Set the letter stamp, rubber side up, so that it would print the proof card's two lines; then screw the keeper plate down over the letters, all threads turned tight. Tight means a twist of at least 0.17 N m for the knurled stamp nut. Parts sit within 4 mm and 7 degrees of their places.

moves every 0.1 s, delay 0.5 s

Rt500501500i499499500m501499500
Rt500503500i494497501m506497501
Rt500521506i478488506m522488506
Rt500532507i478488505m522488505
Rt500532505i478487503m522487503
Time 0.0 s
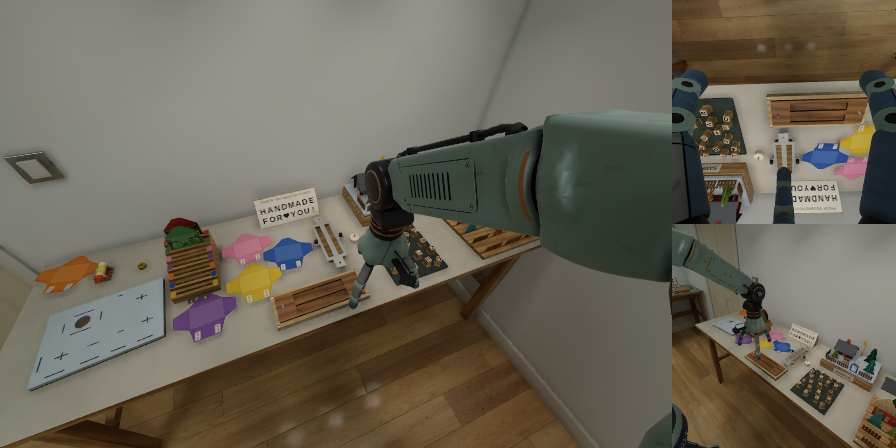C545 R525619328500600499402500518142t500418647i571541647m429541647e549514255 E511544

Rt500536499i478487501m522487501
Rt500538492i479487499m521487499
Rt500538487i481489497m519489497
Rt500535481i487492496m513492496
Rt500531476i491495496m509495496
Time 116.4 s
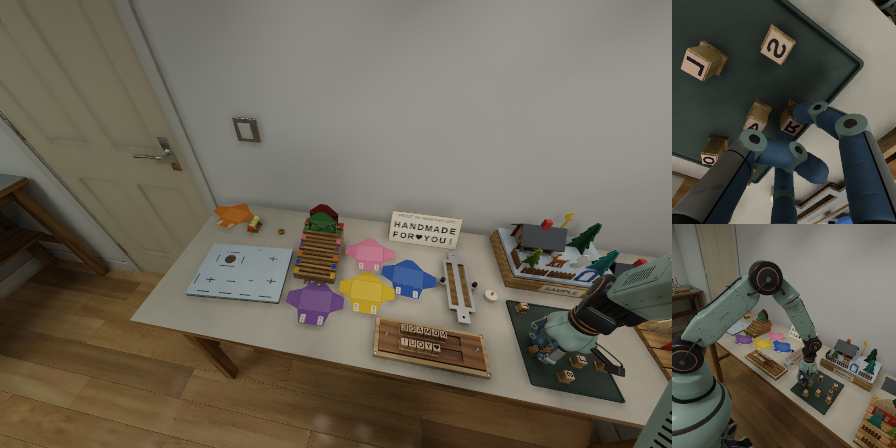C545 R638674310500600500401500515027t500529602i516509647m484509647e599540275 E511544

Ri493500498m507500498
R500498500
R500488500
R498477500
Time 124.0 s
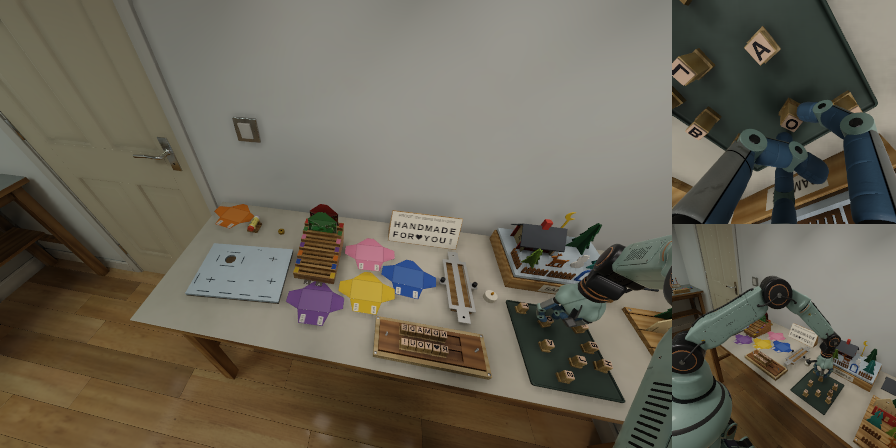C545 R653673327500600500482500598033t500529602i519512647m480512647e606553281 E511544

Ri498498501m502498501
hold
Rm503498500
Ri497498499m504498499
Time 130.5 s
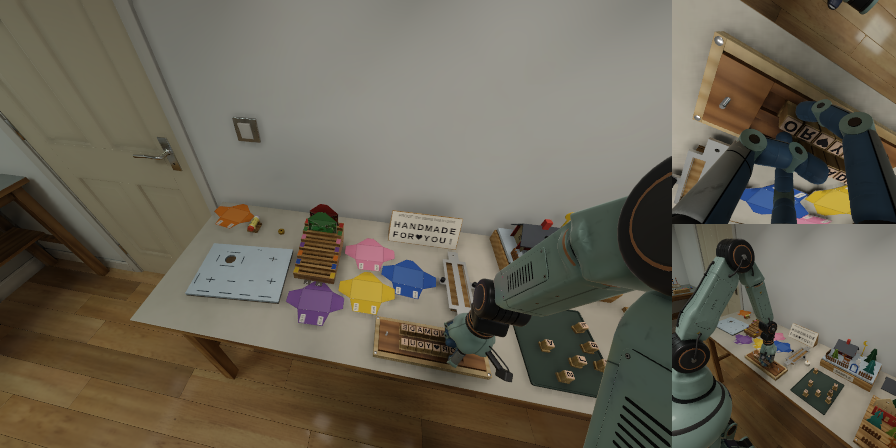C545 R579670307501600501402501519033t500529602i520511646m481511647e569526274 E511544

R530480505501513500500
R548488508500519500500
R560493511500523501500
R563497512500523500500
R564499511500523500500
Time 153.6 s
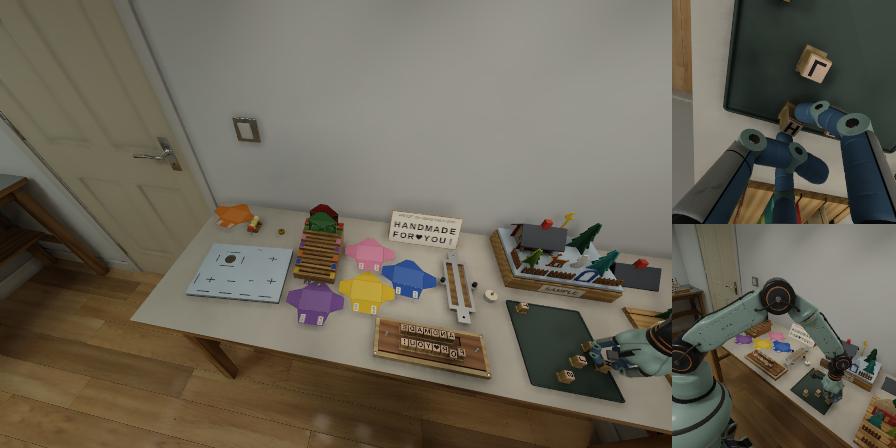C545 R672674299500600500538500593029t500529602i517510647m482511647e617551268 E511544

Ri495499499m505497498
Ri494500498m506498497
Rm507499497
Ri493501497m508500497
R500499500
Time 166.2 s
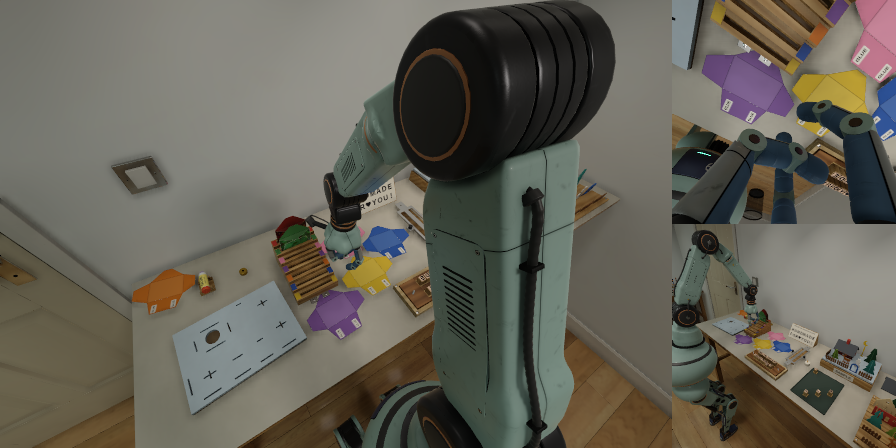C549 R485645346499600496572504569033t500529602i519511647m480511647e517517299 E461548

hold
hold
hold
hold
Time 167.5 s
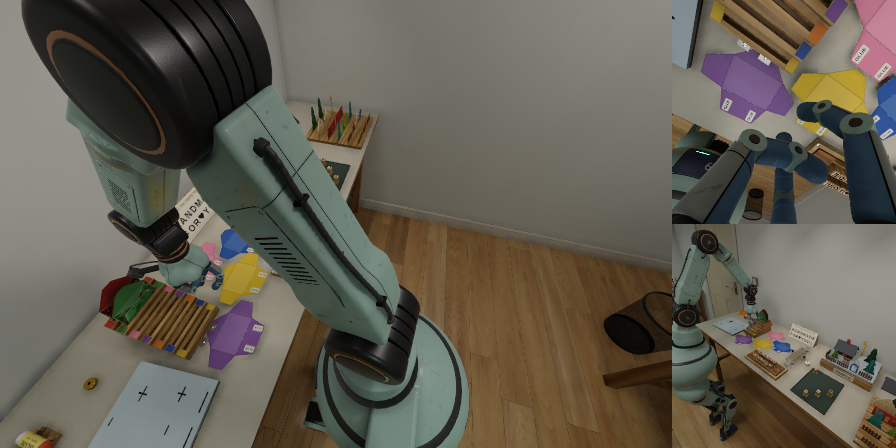C551 R425642319500600497522503598033t500529602i519511647m480511647e479514296 E427551

R546500547503502506500
R546501547504501506500
R547502547504501506500
R547504547503502505500
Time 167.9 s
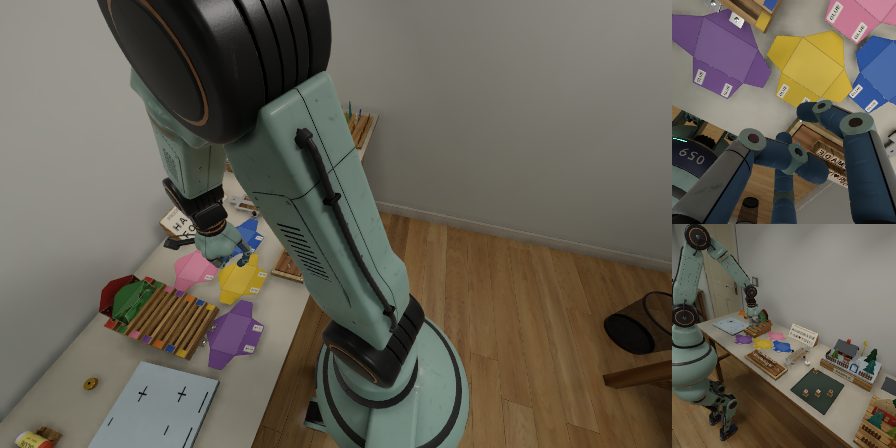C551 R441640336491600499523503597033t500529602i519511647m480511647e489511298 E427551

R545507546503502505500
R544515546503501506500
R541523541502501505500
R532532532502501504500
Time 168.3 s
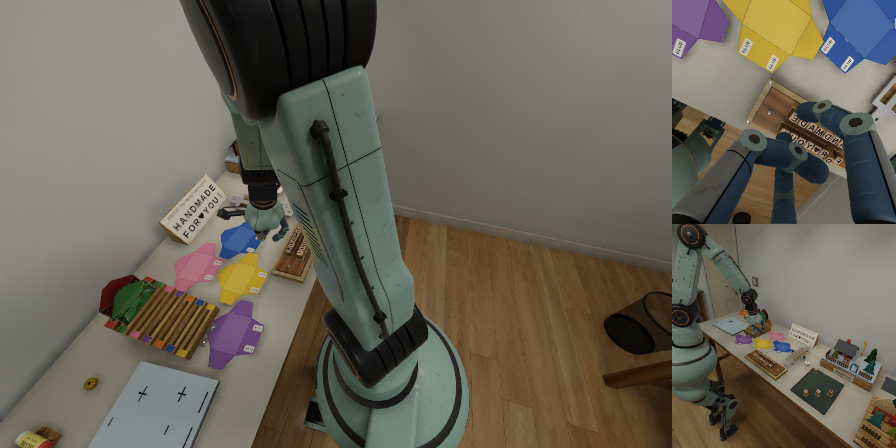C551 R461640356481598503525501597033t500529602i519511647m480511647e495510304 E427551

R519537521502501503500
R509534510
R503524503
R501512500
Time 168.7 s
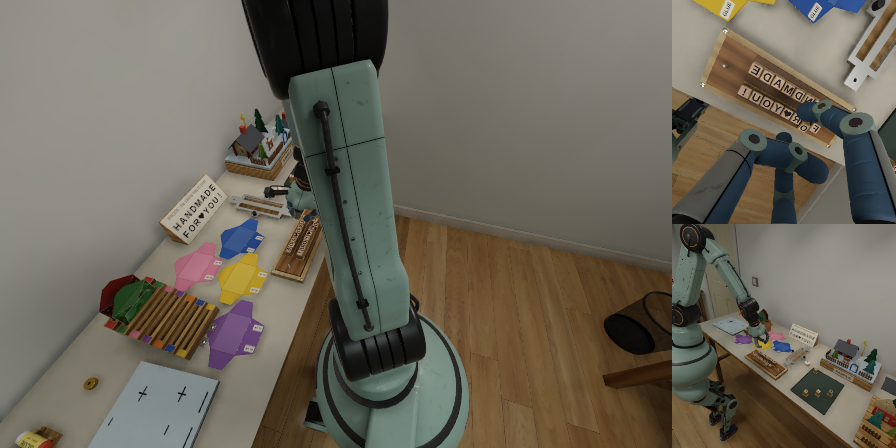C551 R480644376472596507527501596033t500529602i519511647m480511647e500516321 E427551

R500504500
hold
hold
R498505500
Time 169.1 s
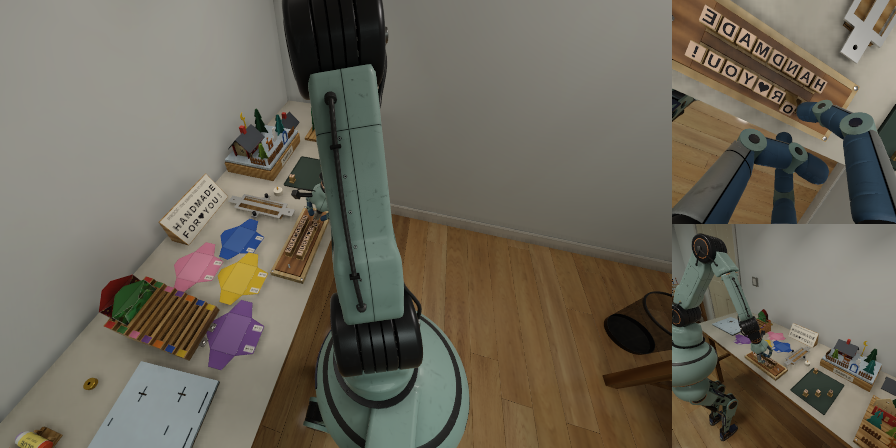C551 R487658383468595508528501596033t500529602i519511647m480511647e502524335 E427551

R496510500501500501500
R495512500
R496511500
R497509501
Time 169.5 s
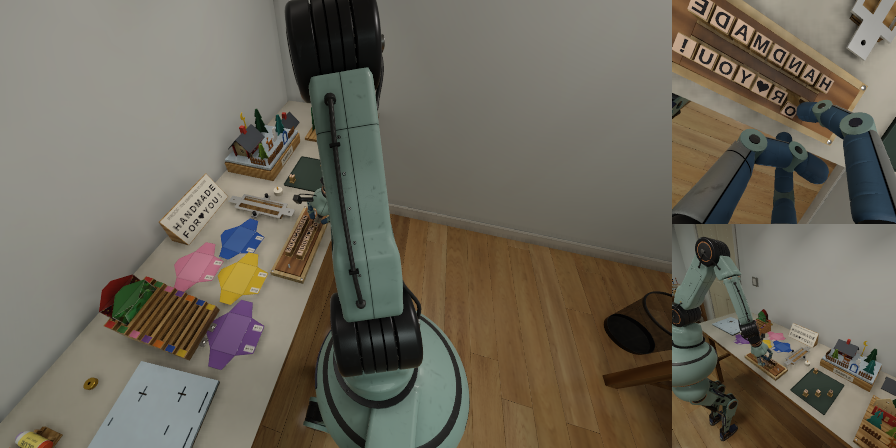C551 R487660384469595509528500596033t500529602i519511647m480511647e502524336 E427551

R497508501
R498505501
R499503500
hold
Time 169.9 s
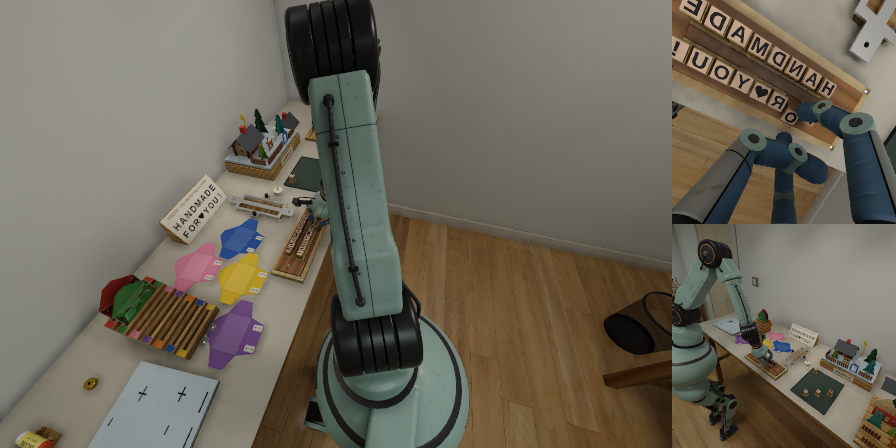C551 R486664384468594510528500596033t500529602i519511647m480511647e501527339 E427551

R500501500
hold
hold
Ri498498501m503499501
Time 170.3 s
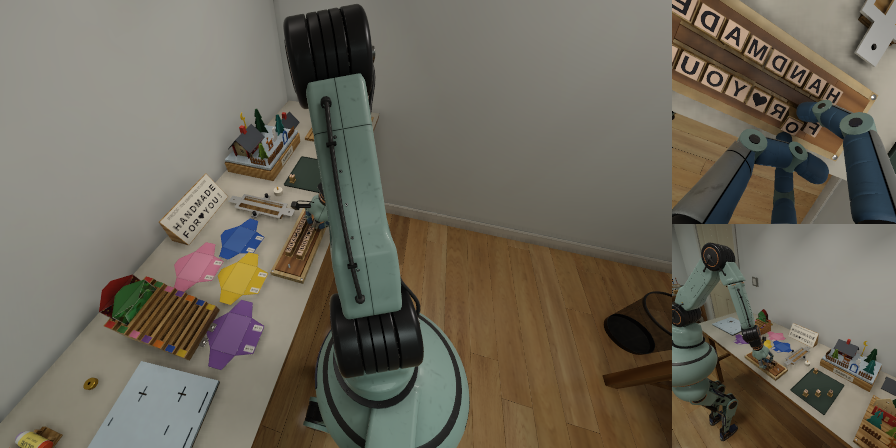C551 R485667384468594510528500596033t500529602i519511647m480511647e500529341 E427551

hold
hold
Ri496498499m504498499
Ri496498499m504497499
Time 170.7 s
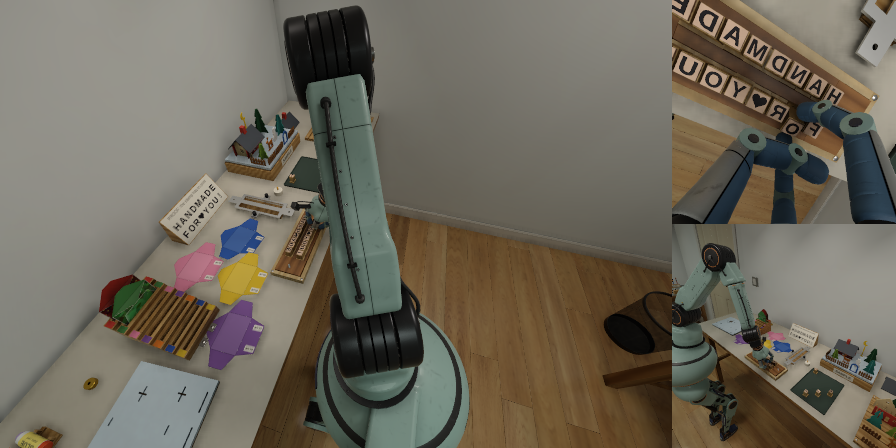C551 R485667384468594510528499596033t500529602i519511647m480511647e500529341 E427551

Ri496498499
Ri496498499m504497499
Ri495499499m505497498
Ri494500499m506498498
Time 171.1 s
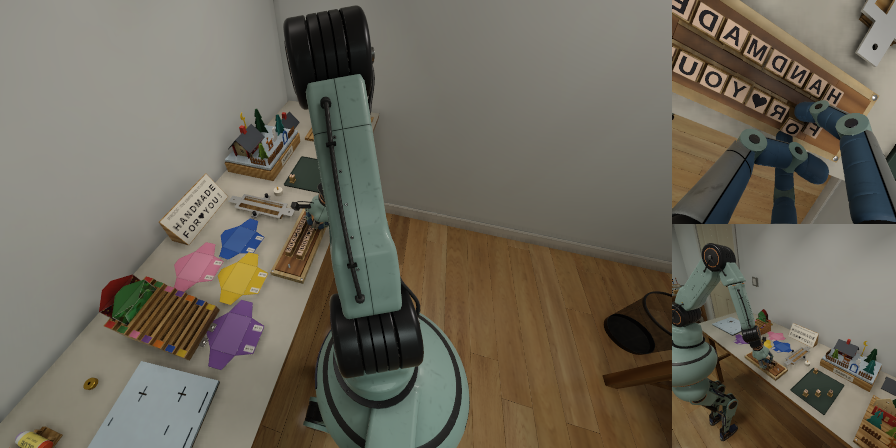C551 R485667384468594510528499596030t500529602i518510648m483510648e500529341 E427551

Ri493500498m507499497
Ri492500497
R500500500i492501497m507500497
R500500500499500500500
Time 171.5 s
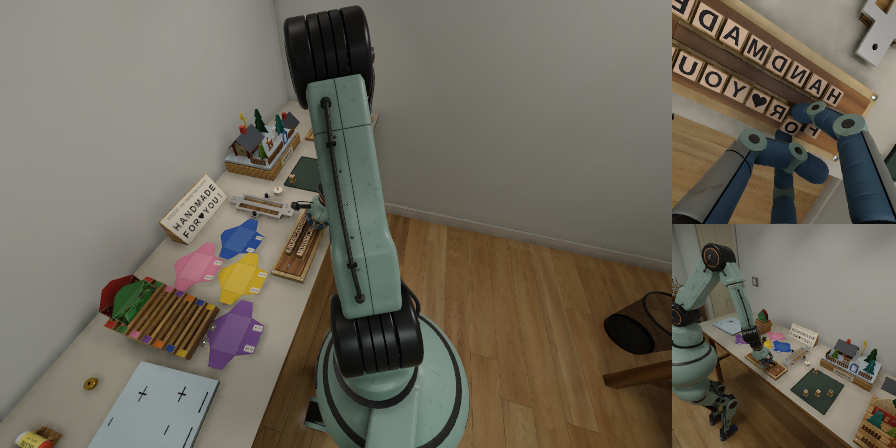C551 R485667384468594510528499596026t500529602i516508647m484508647e500529341 E427551

R499498500498500497500
R498496501497500493500
R496497501496500488500
R494498501496500486500
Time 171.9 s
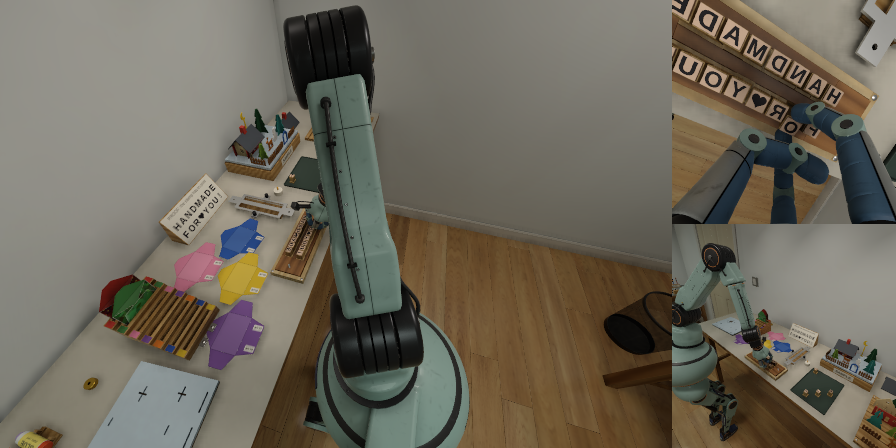C551 R485667384468594510528499596026t500529602i515508647m485508647e500529341 E427551

R494499502496500486500
R495501503496501487500
R497503502498501491500
R499503500
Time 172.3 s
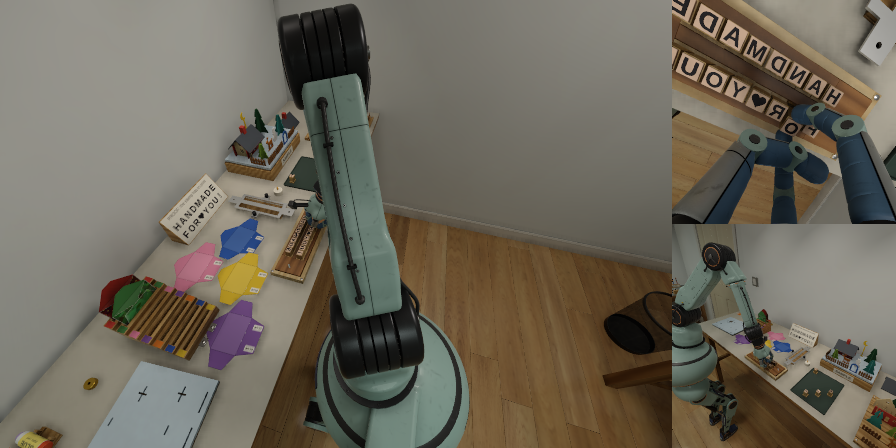C551 R484667384478597505528501596026t500529602i514509647m484509647e497528339 E427551

R501503499
R501503500
hold
hold
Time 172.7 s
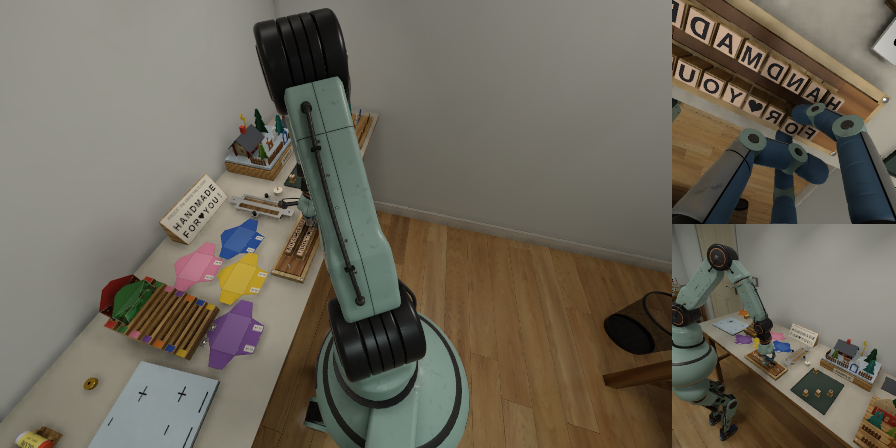C551 R482667385495600501528501596026t500529602i514509647m484509647e491530338 E427551

R500500499
hold
hold
hold
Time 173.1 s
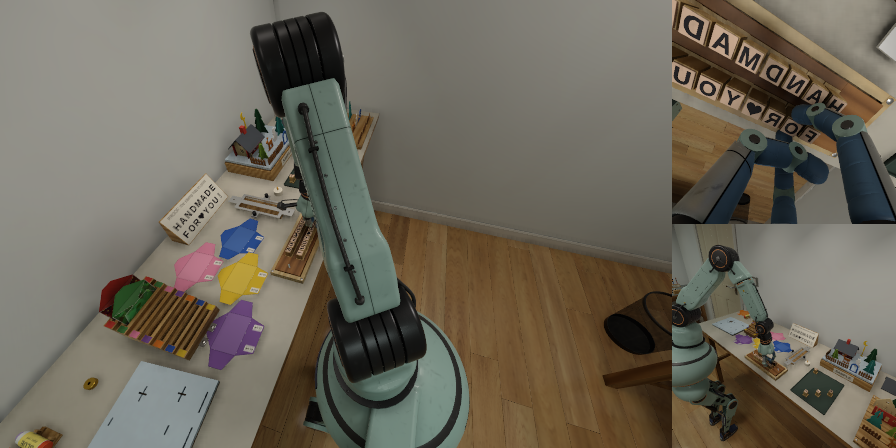C551 R483668385496600501528500596026t500529602i514509647m484509647e490531339 E427551

Ri503502500m497501500
hold
hold
Rm497502500
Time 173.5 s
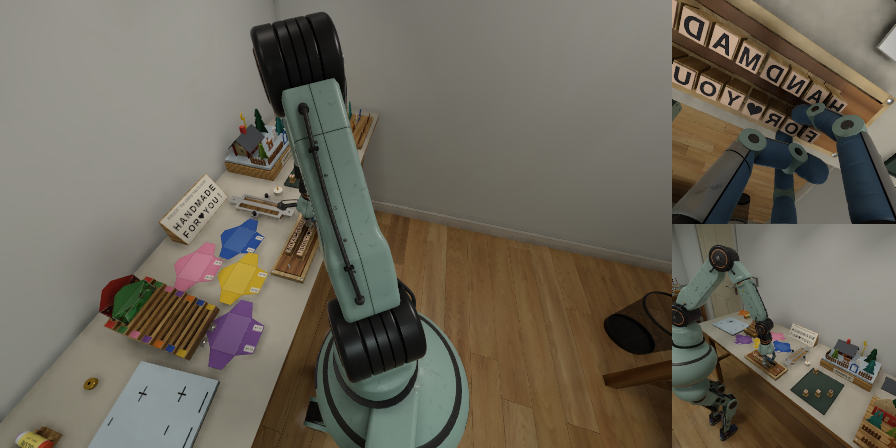C551 R483668385496600501528500596026t500529602i514509647m485509647e490530339 E427551

Rm498501500
Ri500499500m499501500
hold
hold
